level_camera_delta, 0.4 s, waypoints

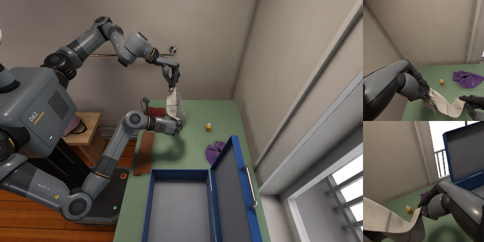R -27 634 541, 44 61 66, 83 0 -56, 0, tips 16 40 124, 24 52 125, 6 50 126, -13 48 121. L -45 492 650, 15 96 -25, -87 1 -50, 0, tips 15 -37 124, 23 -44 123, 6 -51 125, -13 -47 121. Base. Camera 825, -2 76 65, 100 2 0

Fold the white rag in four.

R485482486486489508501t503519493i499488495m500492496r500500500 L489507503502511501500t504479492i499507497m500507496r500500500 B500500500
